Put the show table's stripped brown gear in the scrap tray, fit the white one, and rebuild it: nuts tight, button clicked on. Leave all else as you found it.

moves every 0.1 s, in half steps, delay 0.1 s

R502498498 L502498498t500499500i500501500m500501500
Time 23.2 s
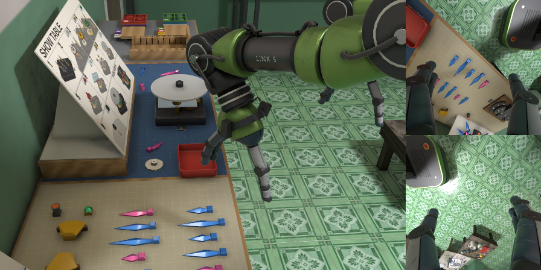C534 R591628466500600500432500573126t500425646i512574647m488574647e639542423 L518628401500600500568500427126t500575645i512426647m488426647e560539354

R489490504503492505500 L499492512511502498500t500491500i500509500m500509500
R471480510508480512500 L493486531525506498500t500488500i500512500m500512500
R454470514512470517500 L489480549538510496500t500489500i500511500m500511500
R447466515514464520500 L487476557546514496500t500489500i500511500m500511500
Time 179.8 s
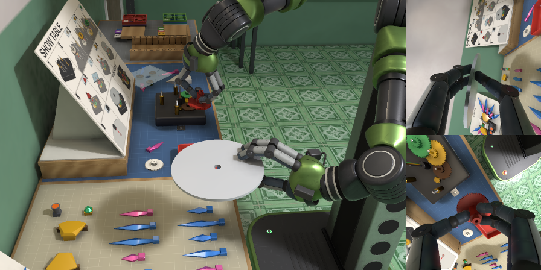C534 R500636482500600501591501458008t500487629i512513630m488512630e574563536 L521617400409483536484598507000t500509644i512493646m488494646e598563448

R508602492
R504580499
R504560501498500500500
R502544500
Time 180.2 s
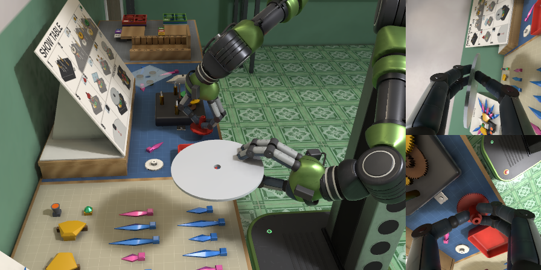C534 R501652480500600501591500458008t500487629i512513630m488512630e570562531 L521617400409483536484598507000t500509644i512493646m488494646e598563448

R503538503t500503498i500495497
R502524502t500501499i500498499m500499499
R502512502t500499500i500501500m500501500
Rt500498500i500502500m500502500
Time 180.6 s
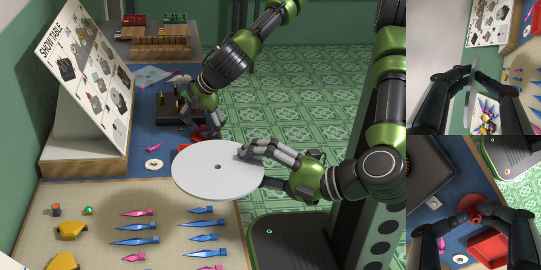C534 R501658480500600500591500458009t500486629i512513630m488512630e568561528 L521617400409483536484598507000t500509644i512493646m488494646e598563448

Rt500497500i500504500m500504500
Rt500496500i500505500m500505500
Rt500494500i500506500m500507500
Rt500495500
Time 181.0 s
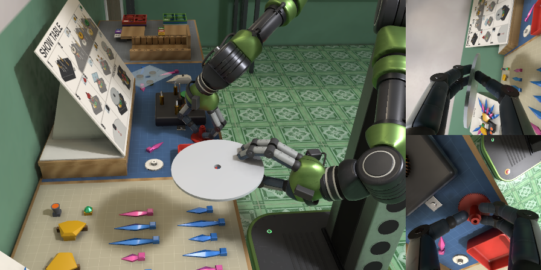C534 R501659480500600500591500458017t500483629i512518631m488517630e568561528 L521617400409483536484598507000t500509644i512493646m488494646e598563448

hold
hold
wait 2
R502482500
R502462500t500495500i500504500m500504500
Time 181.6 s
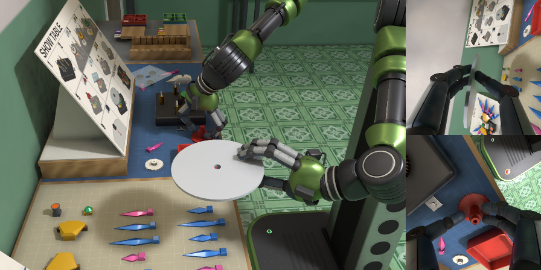C534 R501659480500600500591500458025t500479629i512521631m488521630e568561528 L521617400409483536484598507000t500509644i512493646m488494646e598563448

R502434502500494500500t500491500i500508500m500508500
R501414506500488500500
R497398522500480500500
R490396543500472500500
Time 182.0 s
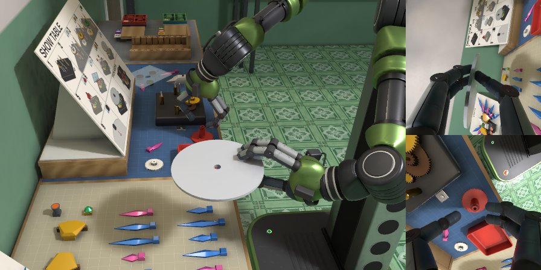C534 R501650480500600500592500461038t500471629i512527631m488527630e571562532 L521617400409483537484598507000t500509644i512493646m488494646e598563448

R483420574500468500500
R475452601500466500500
R471480618500464500500
R469492626500464500500
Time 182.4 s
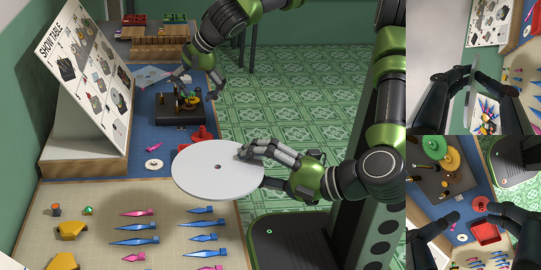C534 R498636492501600500598499479042t500470629i512529631m488529630e579564542 L522617400409483537484598507000t500509644i512493646m488494646e598563448

R469496628500466502500
R470500624500466502500
R474516603500470502500
R482532578502474502500
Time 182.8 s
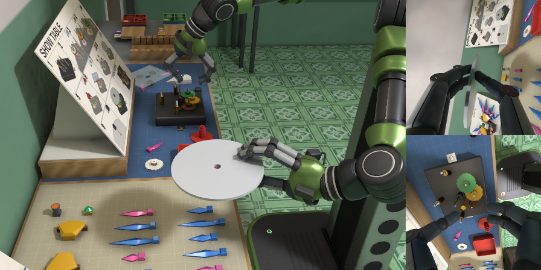C534 R492635513501600499600499499042t500470629i512529631m488529630e586564547 L521617400409483537484598507000t500509644i512493646m488494646e598563448

R490542545502482502500
R497542522
R501528506
hold
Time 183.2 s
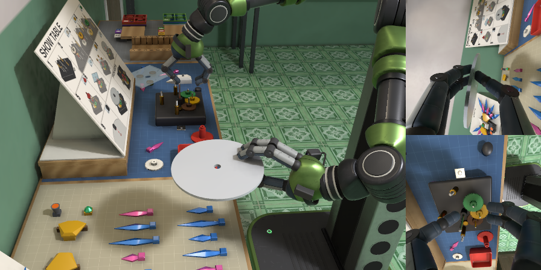C534 R490641520501600500600499509042t500470629i512529631m488529630e587564547 L521617400409483537484598507000t500509644i512493646m488494646e598563448

hold
hold
hold
R502510500
R502520500
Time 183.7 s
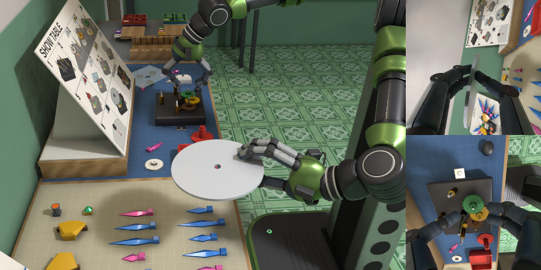C534 R490643520500600500600500509042t500470629i512529631m488529630e587564547 L521617400409483537484598507000t500509644i512493646m488494646e598563448

R502530500
R502532500
R502528500
R502522500
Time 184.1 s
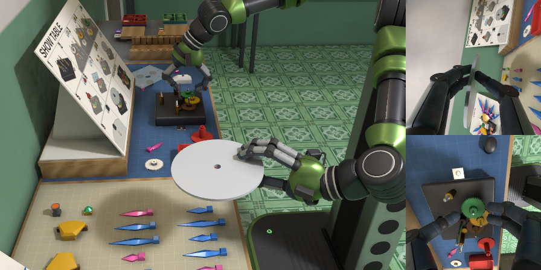C534 R490648520500600500600500509042t500470629i512529631m488529630e586564547 L521617400409483536484598507000t500509644i512493646m488494646e598563448

hold
hold
hold
R502500502t500504500i500496500m500496500
Ri500495500m500495500
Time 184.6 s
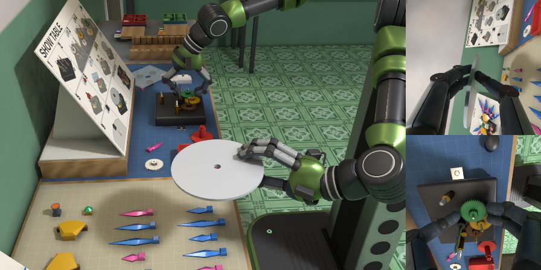C534 R490650520500600500600500509042t500470629i512529631m488529630e585564547 L521617400409483536484598507000t500509644i512493646m488494646e598563448

Rt500505500i500495500m500495500
Rt500504500i500495500m500495500
Rt500504500i500495500m500495500
Rt500501499i500499499m500499499
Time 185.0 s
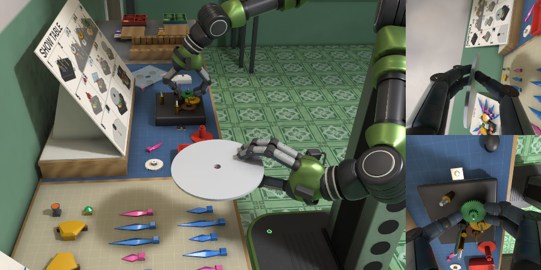C534 R490650520500600500600500509033t500474629i512524631m488525631e585564547 L521617400409483536484598507000t500509644i512493646m488494646e598563448

Rt500504498i500497498m500497498
Rt500506497i500494497m500494497
Rt500507497
Ri500493497m500493497
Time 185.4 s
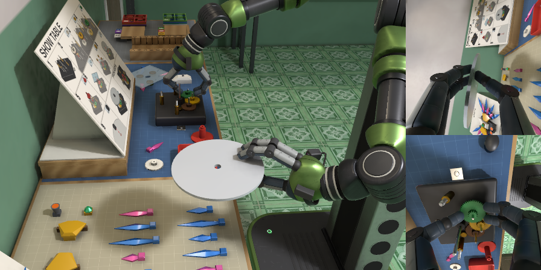C534 R491650521500600500600500509030t500476628i512524631m488524630e585564547 L522617400409483537484598507000t500509644i512493646m488494646e598563448

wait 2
R500482500
R500464500
R500442502500502500500
R498430508500506500500
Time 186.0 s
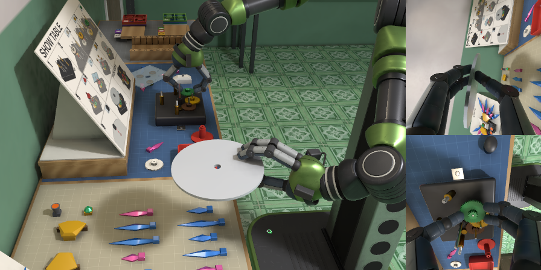C534 R491647521500600500600500509030t500476628i512524631m488524630e586564547 L521617400409483537484598507000t500509644i512493646m488494646e598563448

R485430538500512500500
R471442573500520500500
R457462605500526500500
R450484620500528500500
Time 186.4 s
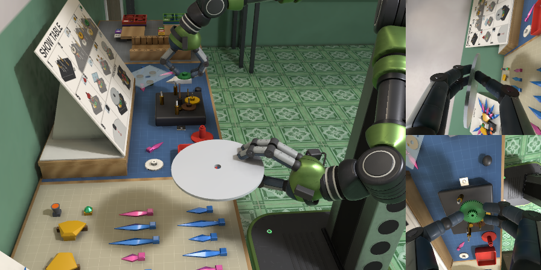C534 R487637528500600500600500501030t500476628i512523630m488523630e588564547 L522617400409483537484598507000t500509644i512493646m488494646e598563448

R453522616500528500500
R460558602502528500500
R473592572502528500500
R486610542502526500500
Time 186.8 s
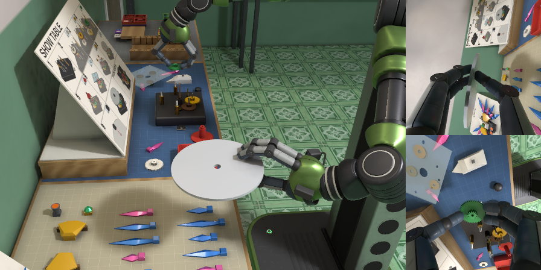C534 R480639544500600499599500487030t500476628i512523630m488523630e582564546 L521617400409483537484598507000t500509644i512493646m488494646e598563448

R496600518502520500500
R501576506
R502554500
R502542500t500506498i500495499m500495499
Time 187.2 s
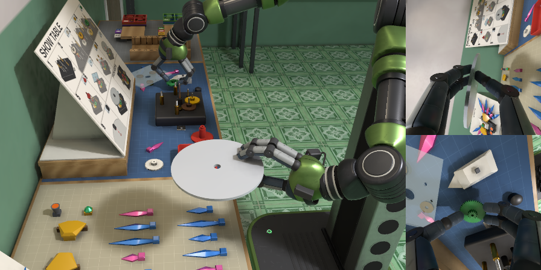C534 R478657550501600500597499474030t500476628i512523630m488523630e573563546 L521617400409483536484598507000t500509644i512493646m488494646e598563448

R502526500t500502499i500498499m500498499
R502514500t500499500i500501500m500501500
Rt500498500i500503500m500503500
Rt500496500i500504500m500504500
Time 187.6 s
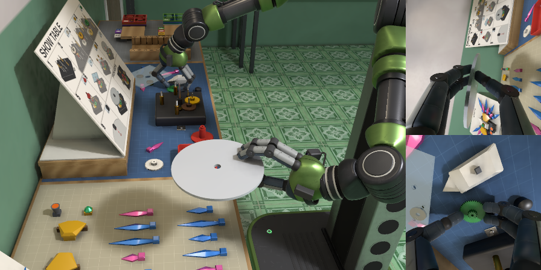C534 R478661550500600500597500474030t500476628i512523630m488523630e570563546 L521617400409483536484598507000t500509644i512493646m488494646e598563448

Rt500496500i500504500m500504500
Rt500496500
Rt500498500i500502500m500502500
Rt500499501
Rt500499501i500501500
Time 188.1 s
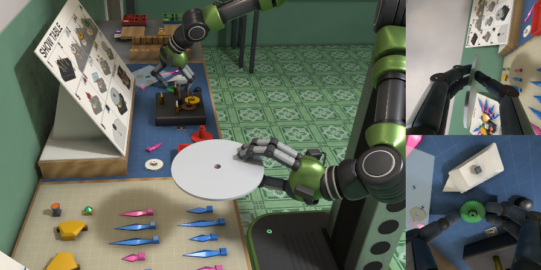C534 R478661550500600500597500474041t500470629i512528631m488529630e570563546 L521617400409483537484598507000t500509644i512493646m488494646e598563448

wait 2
R502478500
R502454500
R503418497500506500500
R509394490500512500500
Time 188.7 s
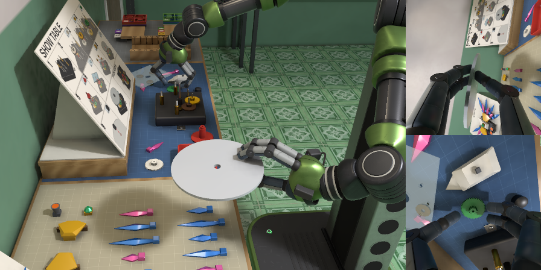C534 R478657550500600500597500474041t500470629i512529631m488529630e572563546 L521617400409483537484598507000t500509644i512493646m488494646e598563448

R515380471500518500500
R526386449500520500500
R540420417500520500500
R552456391500520500500
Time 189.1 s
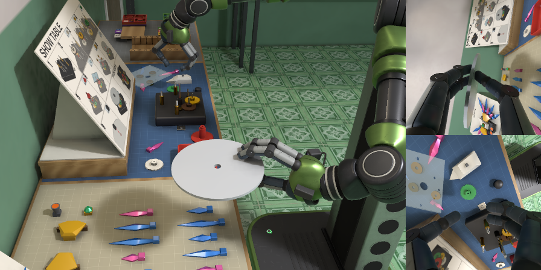C534 R480638544500600500594500465041t500470629i512529631m488529630e580564546 L522617400409483536484598507000t500509644i512493646m488494646e598563448

R560484374498520500500
R560498372498520500500
R553514387498518500500
R543530409500516500500
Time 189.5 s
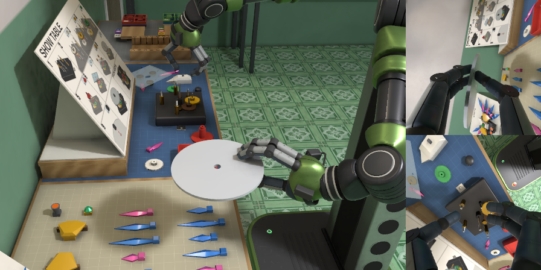C534 R490635524500600500589500455041t500470629i512529631m488529630e585564547 L521617400409483536484598507000t500509644i512493646m488494646e598563448

R528542441500512500500
R515544471
R506532491
hold
